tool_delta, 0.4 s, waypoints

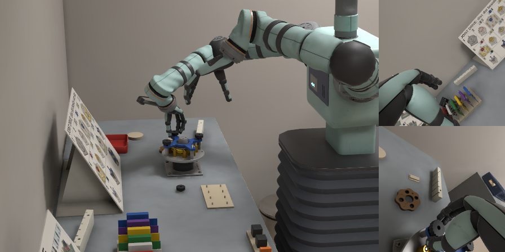R -48 744 2007, 0 100 0, 58 0 81, 33, tips 13 16 105, 17 62 105, 4 62 105. L 48 455 1463, 0 100 0, 99 0 11, 81, tips 13 10 103, 18 -89 104, 3 -90 105. Base. Camera 859, 0 34 94, 100 0 0

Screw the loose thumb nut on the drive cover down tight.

R500500500500500504489t500506500i500495500m500494500 L500500500500500500500 B500500500
